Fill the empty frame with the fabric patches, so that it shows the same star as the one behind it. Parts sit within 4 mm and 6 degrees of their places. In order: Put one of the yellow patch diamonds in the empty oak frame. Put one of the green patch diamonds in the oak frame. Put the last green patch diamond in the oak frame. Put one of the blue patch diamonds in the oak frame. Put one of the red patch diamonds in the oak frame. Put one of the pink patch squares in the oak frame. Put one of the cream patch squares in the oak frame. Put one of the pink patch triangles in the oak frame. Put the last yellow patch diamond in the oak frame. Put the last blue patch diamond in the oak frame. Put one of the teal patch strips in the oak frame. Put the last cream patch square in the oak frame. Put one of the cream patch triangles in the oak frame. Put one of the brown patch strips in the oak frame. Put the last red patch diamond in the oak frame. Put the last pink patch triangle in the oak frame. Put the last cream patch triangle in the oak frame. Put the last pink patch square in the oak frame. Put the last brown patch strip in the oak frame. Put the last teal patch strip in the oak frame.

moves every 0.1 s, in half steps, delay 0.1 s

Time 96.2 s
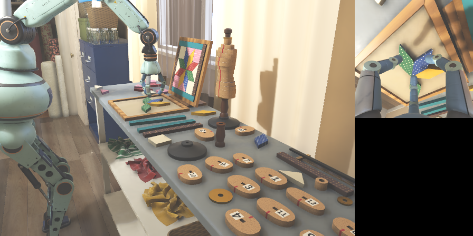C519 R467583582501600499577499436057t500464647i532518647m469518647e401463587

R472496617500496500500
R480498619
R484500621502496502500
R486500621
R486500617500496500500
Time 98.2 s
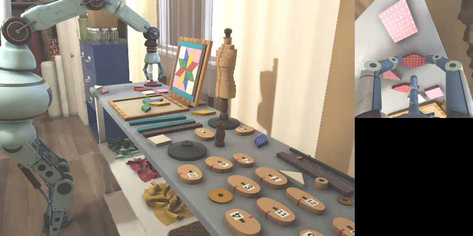C519 R463585668501600499581499442057t500464647i532518647m469518647e397480629

R502526500
R502530498t500501500i499500500
R500526498t500503499i496498499m503498499
R500516500t500503500i497499500m503498500
Rt500502499i497498499m503498499
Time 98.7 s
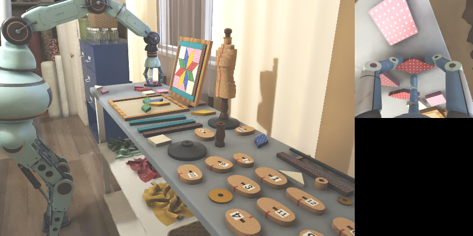C519 R463591668501600499581499442054t500465646i530517646m470517646e398484630

R500502500t500499500i500500501m499500500
Rt500502500i497498500m502499500
Rt500504501m503498501
Ri497498500m503498501
Rt500501500i497498500m502499500
R500498500t500501499i496498499m502499499
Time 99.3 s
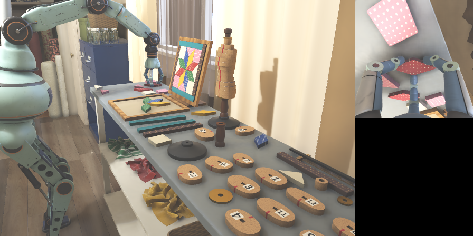C519 R463592668501600499581499442046t500469647i527515647m473515647e399484630

R500484500t500503499i495497499m504498499
R500470500i496498499
R500468500
R500474500
R500484500
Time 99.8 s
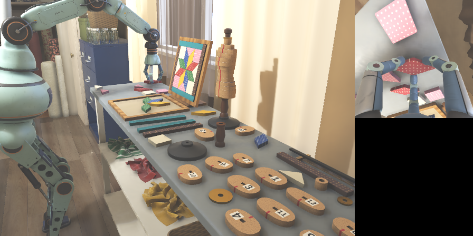C519 R463586668501600500581499442044t500470647i525514647m473515647e398481630

hold
hold
hold
R496498488
R489494470
R484488445500504500500
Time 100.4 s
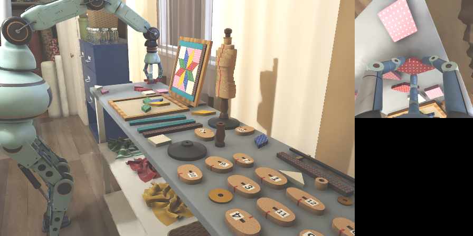C519 R462585667501600499581499442044t500470647i525514647m473515647e397479629

R479488417500508500500
R480488397500514500500
R486488384500520500500
R496492382498522502500
R504496378498522502500
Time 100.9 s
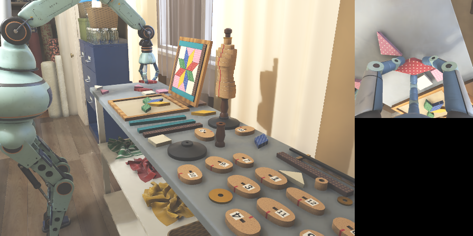C519 R458582644501600500575499434044t500470647i525514647m473515647e395464617

R510498378500522500500
R514500377500522500500
R516500381498522500500
R516500381498522500500
R514500379500522500500
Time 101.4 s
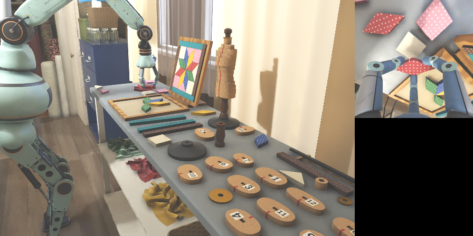C519 R460581610501600500559499420044t500470647i525514647m473515647e397459601

R514500379500522500500
R518502379498524500500
R522504385498522500500
R532508391498520500500
R538514401498516500500i497500499m503497498
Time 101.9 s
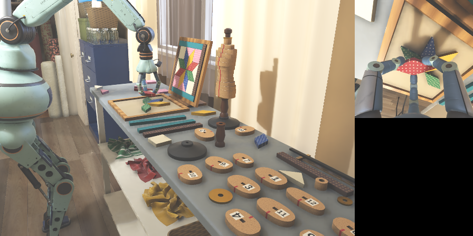C519 R465581576501600500541500409044t500470647i525514647m473515647e400461584

R541516420500510500500
R538516445500504498500
R531512465498502498500
R519508481
R510504494
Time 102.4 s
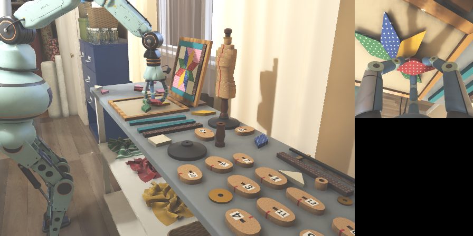C519 R475585557500600499532499405044t500470647i525515646m473515646e406472573

hold
hold
hold
R498504500500498500500i497498499m504498499
R498508500500496500500
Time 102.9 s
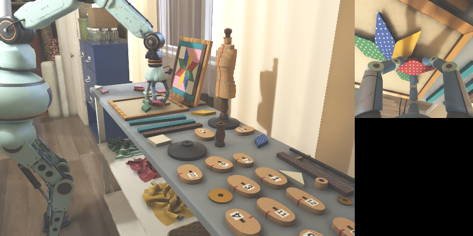C519 R476586556501600499532499405044t500470647i525515646m473515646e406473573

R498508500500496500500
R500506500
R500504502
R498502504
R496500504
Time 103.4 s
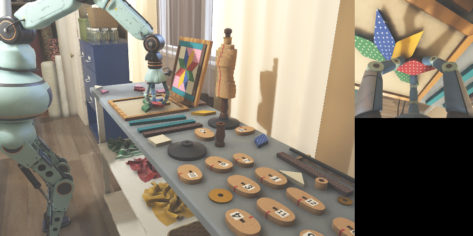C519 R475588556501600499535499406044t500470647i525515646m473515646e407474573

Rt500502500i498499500m503499500
R498500502t500501500i499500500m501500500
Rt500499500i501501500m499500500
Rt500496500i503502500m497501500
Rt500494500i505503500m495502500
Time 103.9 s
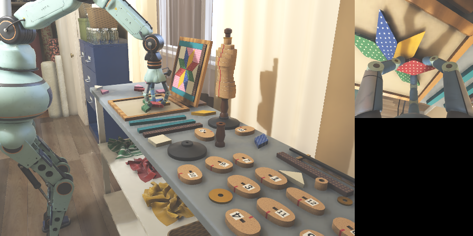C519 R475588557501600499535499406046t500469647i526515647m472516646e406473573

Ri505503500m495503500
Ri504502500m498502500
hold
hold
hold
R496488504
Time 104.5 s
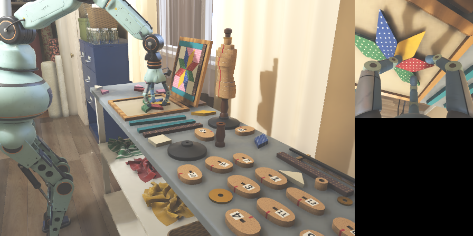C519 R475588557501600499535499406057t500464647i531518647m468518647e406473573

R488478510t500494500i505503500m496503500
R467474531t500489500i510505500m491505500
R450476554i509505500
R451482582500496500500
R460490602500494502500
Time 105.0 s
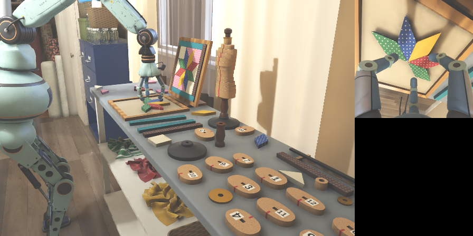C519 R467582566501600499535498406076t500454647i539523647m461522647e402464577

R470496613500494502500m499501500
R476498619500494502500
R482498617500492500500
R482500619502492500500
R482500617502494502500
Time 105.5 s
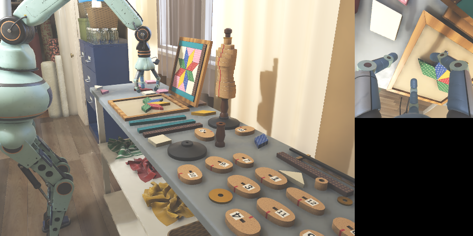C519 R460581598501600499541498409078t500453647i541523647m459523647e397458593

R484500615500494502500
R484500617500492500500
R482500619502492500500
R482500619502492500500
R484500619502492500500
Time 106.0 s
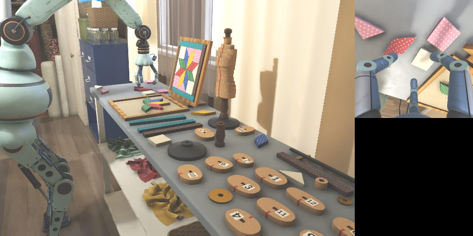C519 R455581630501600499547499412078t500453647i541523647m459523647e395459609

R484500617500492500500
R484500619500492500500
R490504616502494500500
R498506618502494500500
R508508612502494500500
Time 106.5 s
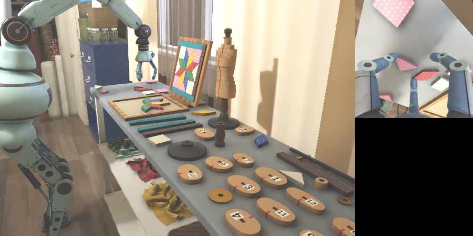C519 R452581663501600499553499415078t500453647i541523647m459523647e392466625

R514510602502496500500
R517512583502496500500
R516512563
R514508542
R509506526
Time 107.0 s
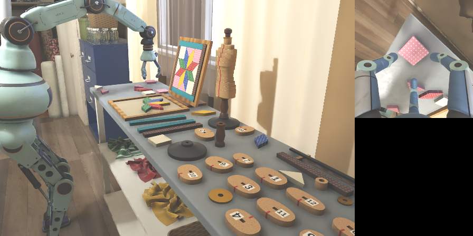C519 R456584686500600499556499417078t500453647i541523647m459523647e393483638

R506502512
hold
hold
hold
hold
R500508500
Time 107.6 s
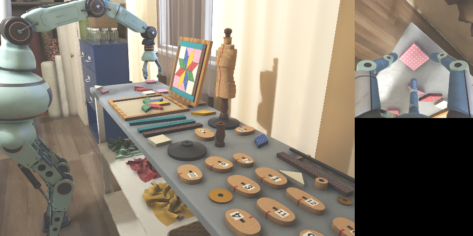C519 R457585689501600500556499417078t500453647i541523647m459523647e394488640

R500516500
R502526500
R502532500t500501500i499500500m501500500
R500526500t500503500i497498500m503498500
R500514500t500504500
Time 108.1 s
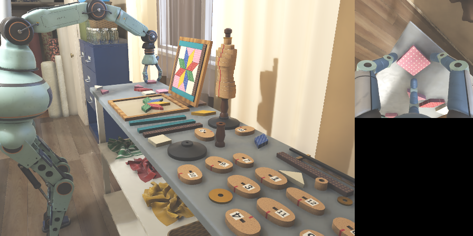C519 R457591689501600500556499417078t500453647i541524647m460523647e394491640

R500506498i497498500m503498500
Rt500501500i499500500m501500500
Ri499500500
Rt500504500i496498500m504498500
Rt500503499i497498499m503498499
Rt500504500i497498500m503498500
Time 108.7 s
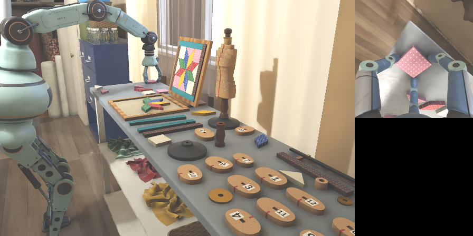C519 R457592688501600500556499417069t500458647i536521647m463521647e395492640

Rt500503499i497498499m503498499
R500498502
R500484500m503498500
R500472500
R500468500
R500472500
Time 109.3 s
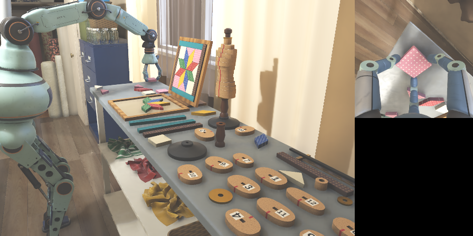C519 R457588688501600500556499417066t500459646i535520646m465521647e394490640

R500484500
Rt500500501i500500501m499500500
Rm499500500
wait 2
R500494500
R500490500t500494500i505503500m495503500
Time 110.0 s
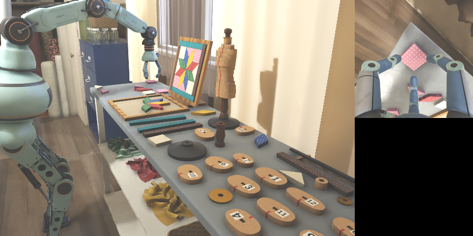C519 R457585688501600500556499417062t500461647i534519647m466519646e394488640

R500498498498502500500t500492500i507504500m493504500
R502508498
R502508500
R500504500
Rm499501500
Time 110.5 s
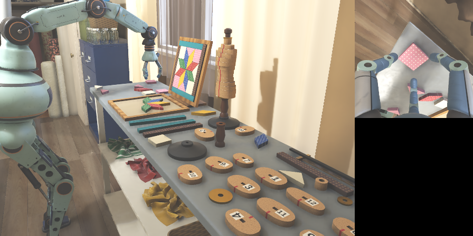C519 R457585688501600499555499417077t500453647i540523647m460523646e394488640

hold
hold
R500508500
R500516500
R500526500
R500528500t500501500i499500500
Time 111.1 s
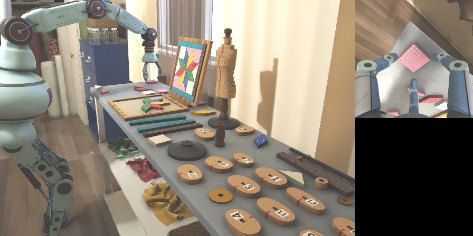C519 R457587688501600499555499417078t500453647i540523647m459524646e394489640

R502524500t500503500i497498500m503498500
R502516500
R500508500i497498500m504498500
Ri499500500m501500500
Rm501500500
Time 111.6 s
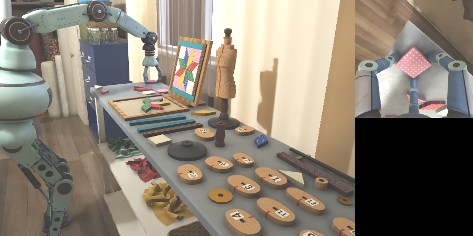C519 R457592688501600499555499417072t500456647i538522647m462522646e395493640

Rt500505500i497498500m504498500
Rt500503499i497498499m503498499
Rt500504500i497498500m503498500
Rt500503499i497498499m503498499
R500496500m503498500
R500484500
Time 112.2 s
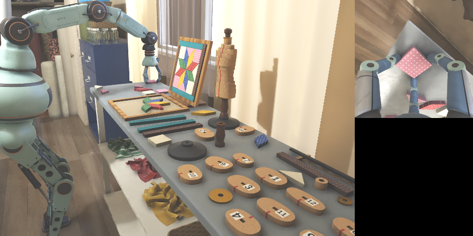C519 R457592688501600499555499417066t500459647i535520647m464521646e395493640

R500470500t500502500
R500468500
R500474500
R500484500
hold
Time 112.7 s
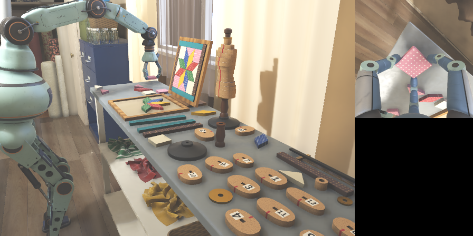C519 R457585688501600499555499417066t500459647i535520646m465521646e394489640

hold
hold
R496494490
R493484474
R488470448
R485462424500498500500
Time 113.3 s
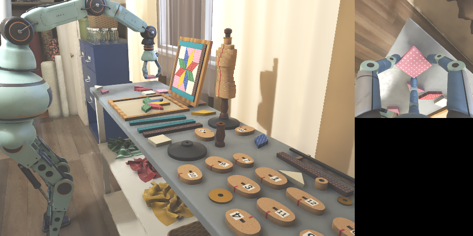C519 R456583686501600499555499417066t500459647i535520646m465521647e393484638

R488460402
R496466388500498502500
R508476380500496502500
R518486379
R524494381498496500500
